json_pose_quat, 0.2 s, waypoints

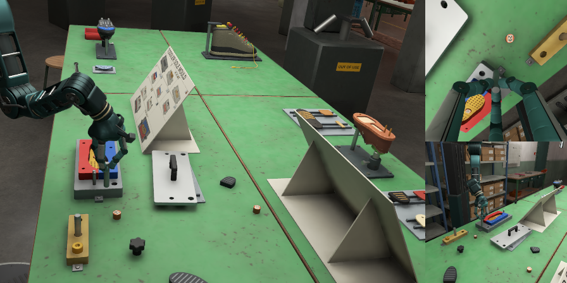R 256 -356 119, -1 0 -100, -96 28 0, 9, tips 0 -14 151, 11 6 151, -10 6 152. Base. Camera -257 -1307 746, 62 65 -44, 75 -65 11
{"arm": {"position": [0.256, -0.356, 0.119], "rotation": [0.003, 0.600, -0.800, 0.000], "gripper": 0.009, "thumb": [0.000, -0.014, 0.151], "index": [0.011, 0.006, 0.151], "middle": [-0.010, 0.006, 0.152]}, "base": [0.000, 0.000, 0.000]}

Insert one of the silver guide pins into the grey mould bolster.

{"arm": {"position": [0.284, -0.338, 0.121], "rotation": [0.000, 0.600, -0.800, 0.000], "gripper": 0.019, "thumb": [0.000, 0.010, 0.136], "index": [-0.019, -0.011, 0.127], "middle": [0.020, -0.011, 0.128]}}
